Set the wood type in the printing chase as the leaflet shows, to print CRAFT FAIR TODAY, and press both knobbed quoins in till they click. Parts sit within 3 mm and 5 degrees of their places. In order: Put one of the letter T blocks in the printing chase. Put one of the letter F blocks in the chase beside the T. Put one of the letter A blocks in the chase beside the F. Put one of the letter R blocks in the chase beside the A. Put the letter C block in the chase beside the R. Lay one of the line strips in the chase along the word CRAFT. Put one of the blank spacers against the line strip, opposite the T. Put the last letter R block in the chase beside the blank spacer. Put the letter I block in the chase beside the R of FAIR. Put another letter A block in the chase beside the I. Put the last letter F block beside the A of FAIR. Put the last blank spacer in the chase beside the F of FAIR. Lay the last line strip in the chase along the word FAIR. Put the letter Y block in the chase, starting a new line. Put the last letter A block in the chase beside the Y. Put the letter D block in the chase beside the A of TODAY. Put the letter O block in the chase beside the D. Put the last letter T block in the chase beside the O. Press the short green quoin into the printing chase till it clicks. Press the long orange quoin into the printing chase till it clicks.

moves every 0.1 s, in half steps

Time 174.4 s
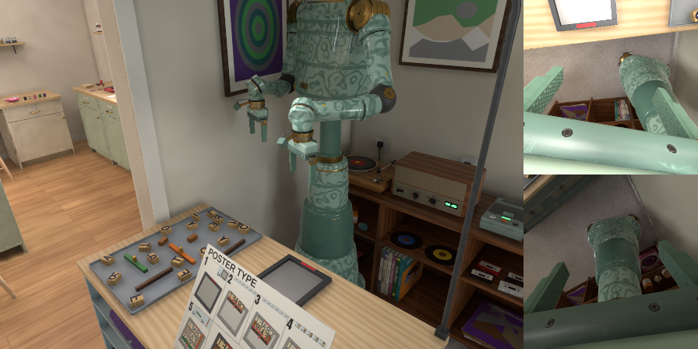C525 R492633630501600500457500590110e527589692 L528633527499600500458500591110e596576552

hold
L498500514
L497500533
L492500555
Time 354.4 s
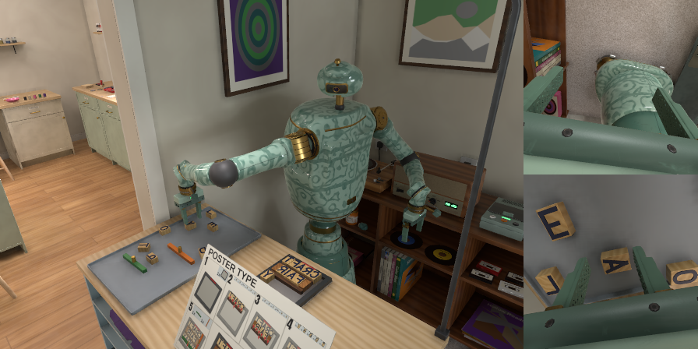C525 R420699576501600500424500435053e464624522 L655739590500600499424499435110e671679661

R475500523
R487498510
hold
hold
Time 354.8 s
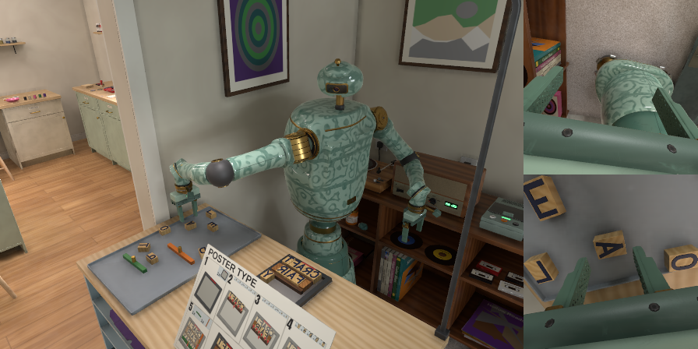C525 R416699579500600500424500435053e461625525 L655739590500600499424499435110e671679661

hold
R502514495
R505526491
R503530492
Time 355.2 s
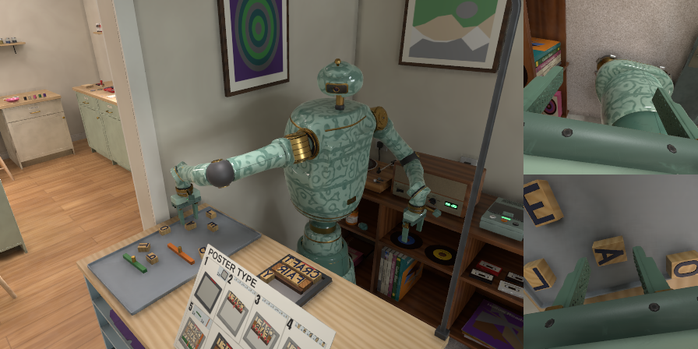C525 R416703578500600500424500435053e461626525 L655739590500600499424499435110e671679661

R501528497
R500518500
R500506500
hold
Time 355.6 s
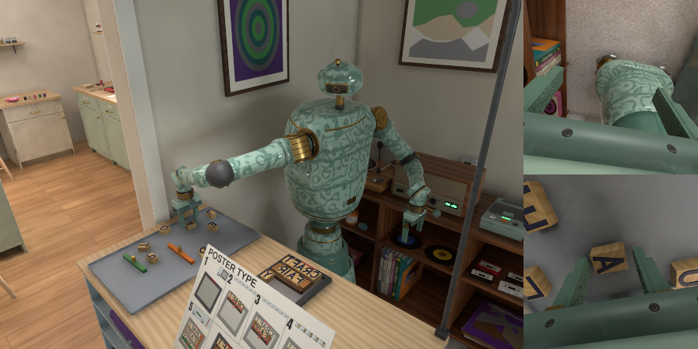C525 R417706578500600500424500435053e461626526 L655739590500600499424499435110e671679661

R500500500
R500500500500500500477
hold
hold
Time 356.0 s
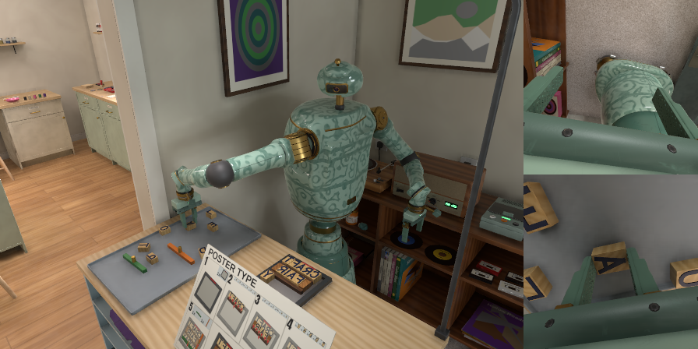C525 R417706578500600500424500435039e461626526 L655739590500600499424499435110e671679661

hold
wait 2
R501476502
R502454499500498500500
R514446486500484500500
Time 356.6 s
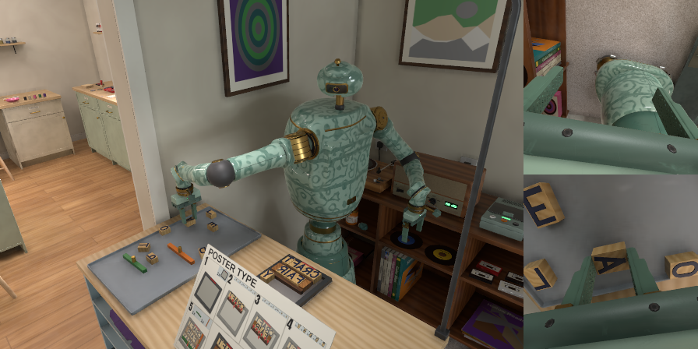C525 R417700577499600500425500434039e462625524 L655739590500600499424499435110e671679661

R531452469499468498500
R549470449499448498500
R564490432497432499500
R573500422499422498500
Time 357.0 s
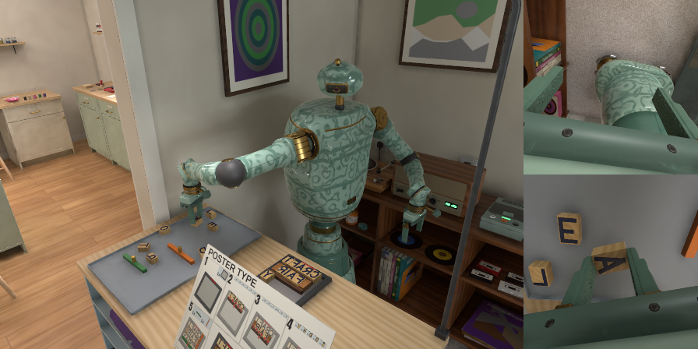C525 R428695565499600500459499409039e471620513 L655739590500600499424499435110e671679661

R577500418499416498500
R580500415499414498500
R581500417499414498500
R579498417499414498500
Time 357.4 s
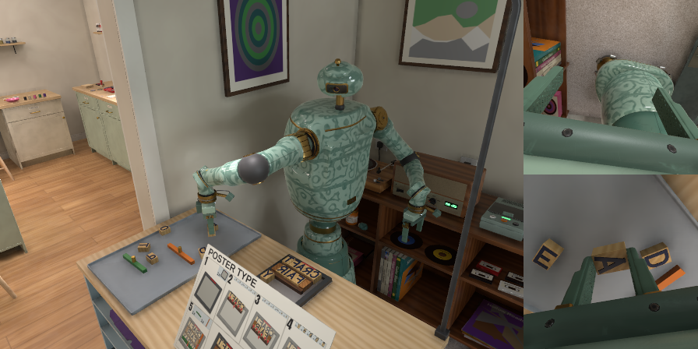C525 R446695546499600500523500403039e490611500 L655740590500600499424499435110e671679661

R577498416499414498500
R579500415499414498500
R579500415500414500500
R577498418498416501500
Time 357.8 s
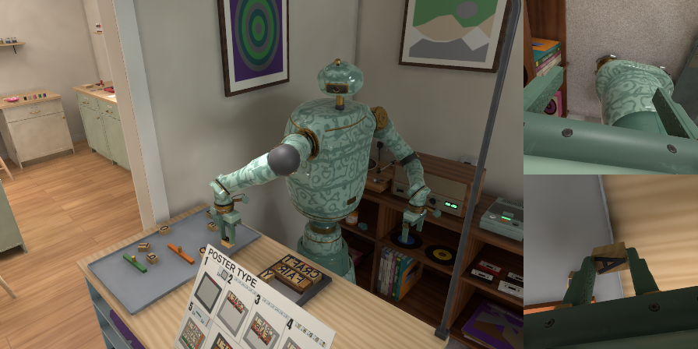C525 R463695527499600500578501438039e512602494 L655740590500600499424499435110e671679661

R577498418499416498500
R577498418499416498500
R577498416499416498500
R577498416499416498500
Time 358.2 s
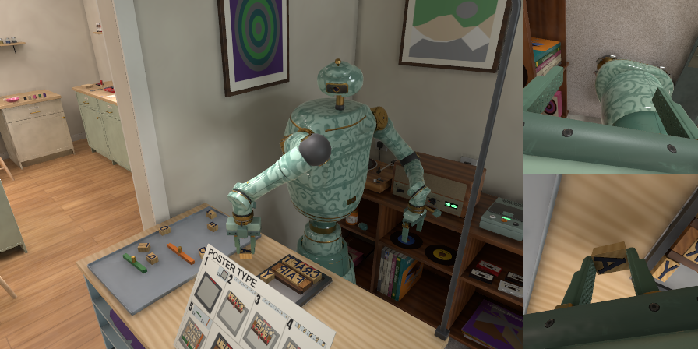C525 R480695509500600500600500498039e534596495 L655740590500600499424499435110e671679661

R577500416497416499500
R576506419498418501500
R571512425500424500500
R556514439499438498500
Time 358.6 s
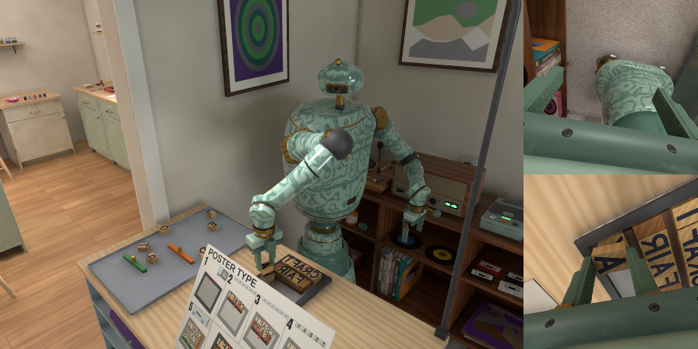C525 R496697491499600500583500555039e550594499 L655740590500600499424499435110e671679661

R539512457499456498500
R521506477499476498500
R509500490498490501500
R503500497
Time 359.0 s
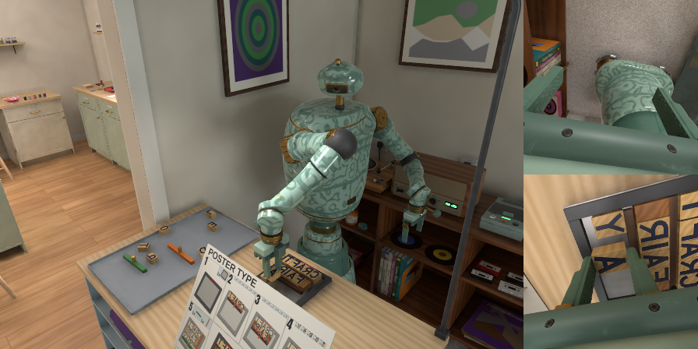C525 R500698486499600500573501568039e553595500 L655739590500600499424499435110e671679661

R500500500500500500500
hold
hold
R498502507
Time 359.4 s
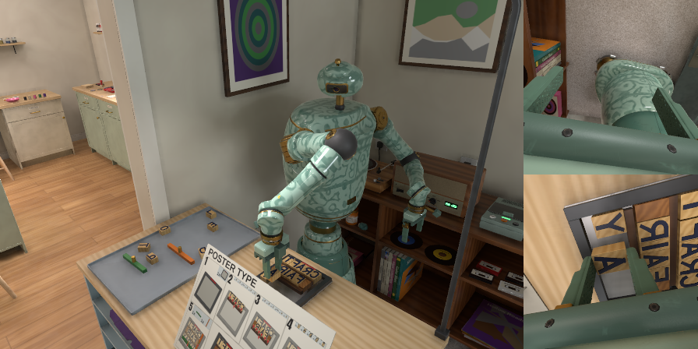C525 R500698487500600500573500568039e553595500 L655740590500600499424499435110e671679661

R498508512
R499514509
R500520504
R499526503
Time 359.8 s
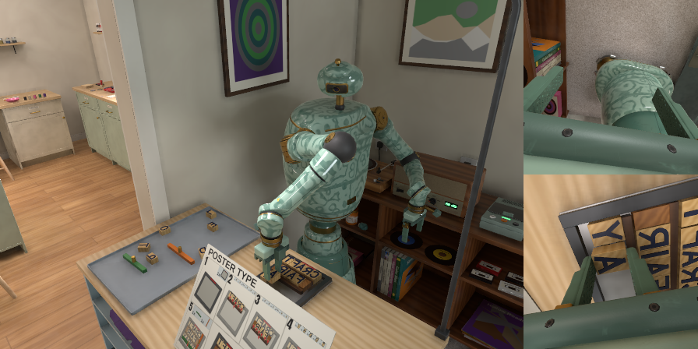C525 R500702488500600500573500568039e553597499 L655740590500600499424499435110e671679661

R501528502
R500518504
R498510505
R500506504
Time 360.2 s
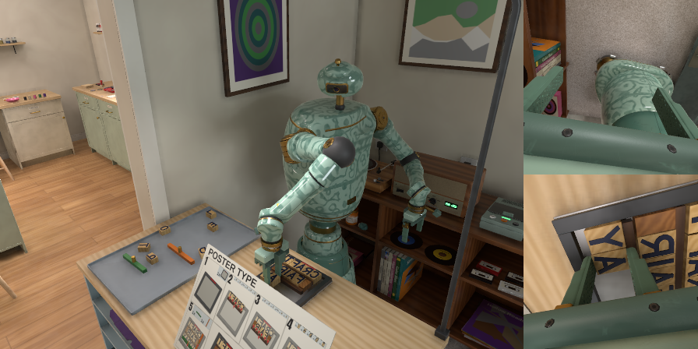C525 R500706489500600500573501568039e552600498 L655740590500600499424499435110e671679661

R501504502499500498510
R501500502500500500505
hold
hold
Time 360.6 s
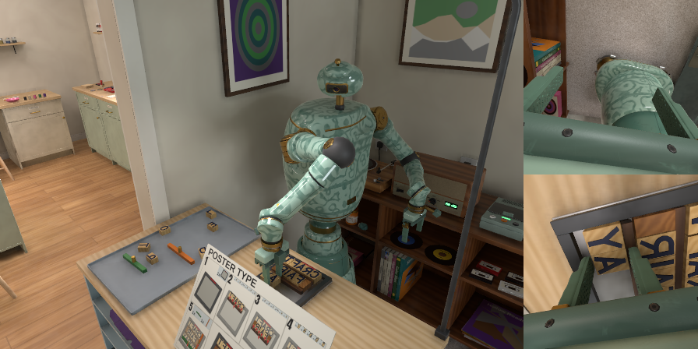C525 R500706489499600500573501568044e552600498 L655740590500600499424499435110e671679661

hold
hold
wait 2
R498482501
R494464502500502500500
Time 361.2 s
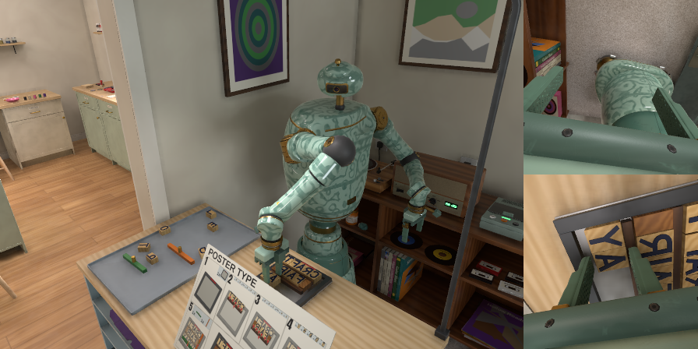C525 R500704489500600500573501568044e552599498 L655740590500600499424499435110e671679661

R481462512499516498500
R460472524500534500509
R436486540502554499500
R417496552502570499500
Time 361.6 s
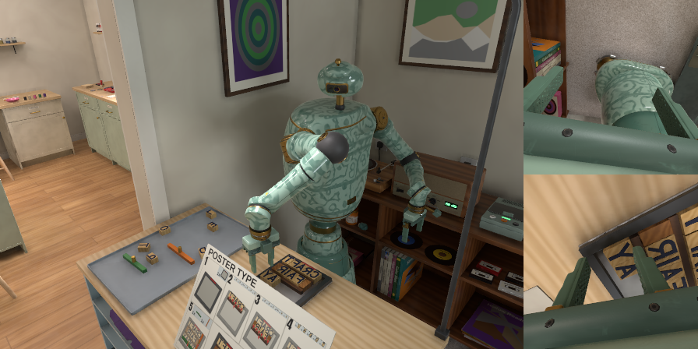C525 R490699496500600500591500542053e547596498 L655740590500600499424499436110e671679661

R405500559500580500500
R400500563500584500500
R398500564500586500500
R398500564501588502500
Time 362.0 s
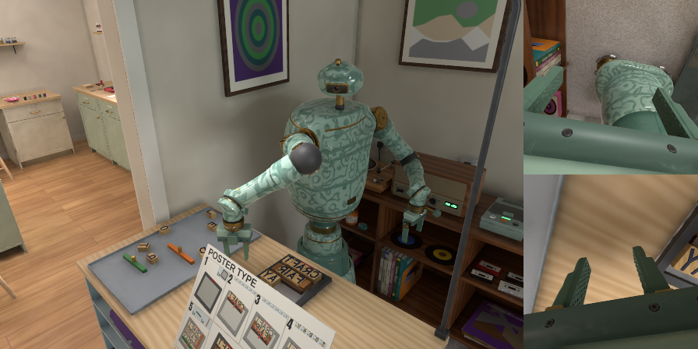C525 R467699510501600499598499478053e528602493 L655740590500600499424499435110e671679661

R398500564501588502500
R398500564501588502500
R400502563501586502500
R407502558500580500500
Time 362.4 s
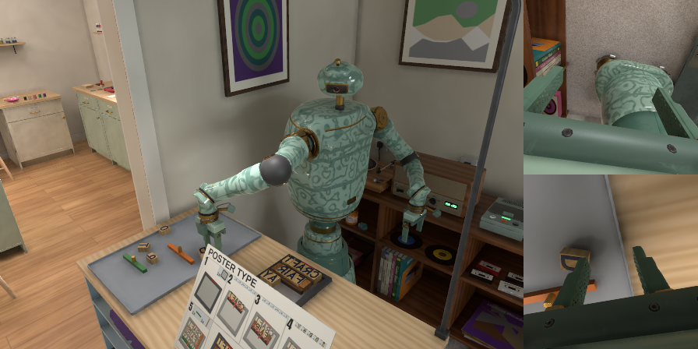C525 R445699524500600500563500422053e506610494 L655739590500600499424499435110e671679661

R426502546500562500500
R449502533501544502500
R471500518501526502500
R486500508501510502500
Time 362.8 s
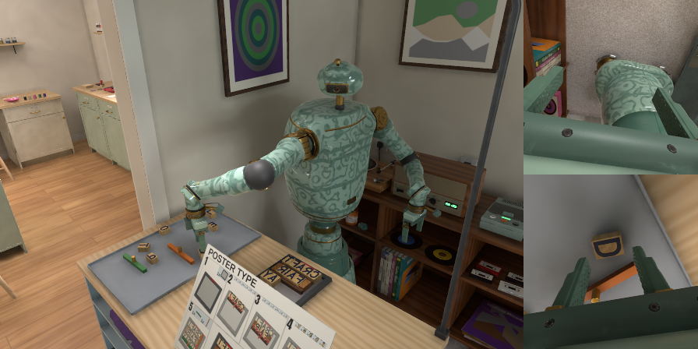C525 R435699530500600500537500407053e494615498 L655740590500600499424499435110e671679661

hold
R500500500500500500500
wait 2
R506512504500502500500
R511526506500504500500
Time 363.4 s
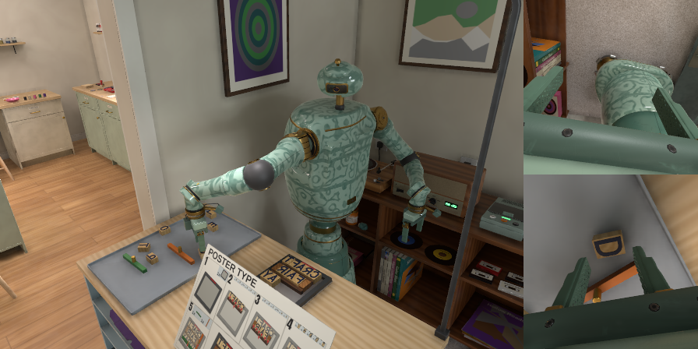C525 R436700530500600500536500407053e494616498 L655739590500600499424499435110e671679661

R509530505
R503528501
R502518499
R502508499
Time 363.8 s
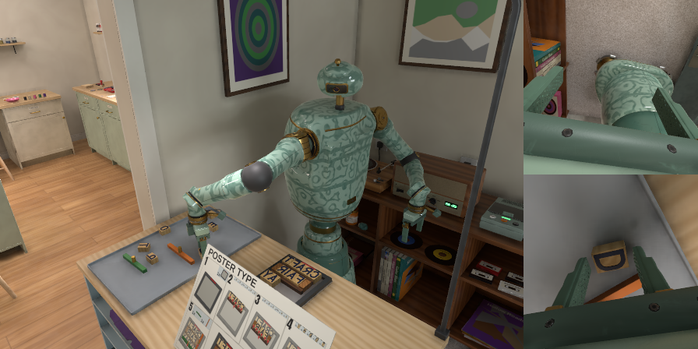C525 R437706531500600500535500406053e492617498 L655739590500600499424499435110e671679661

hold
hold
R498498501500500500477
hold
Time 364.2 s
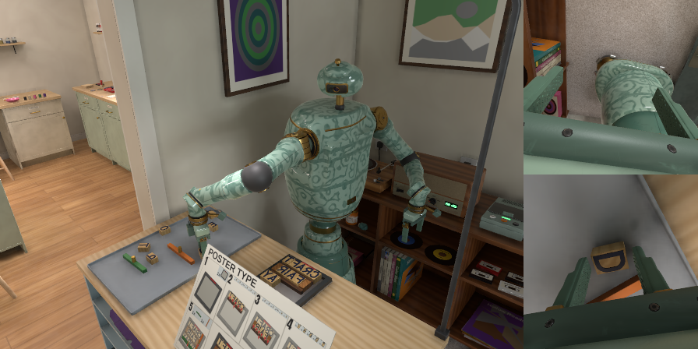C525 R437706531500600500535500406040e492617498 L655739590500600499424499435110e671679661

hold
hold
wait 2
R501476502
R504454499500502500500
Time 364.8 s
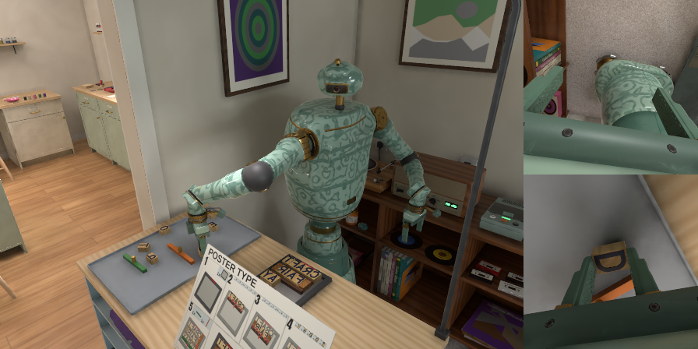C525 R437703531500600500535500406039e493616498 L655739590500600499424499435110e671679661

R521448488500510500500
R541452473500520500500
R566470455500532500500
R587490442502542499500
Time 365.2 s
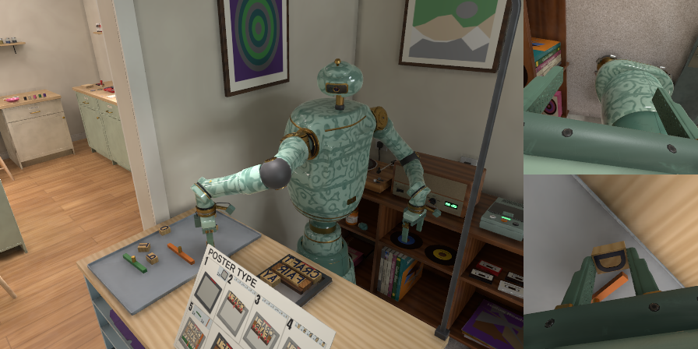C525 R448695523499600499516500401039e506613494 L655739590500600499424499435110e671679661

R598500433502548499500
R603500429499552498500
R608500430499552498500e629504501
R608500430502552499500e630508513
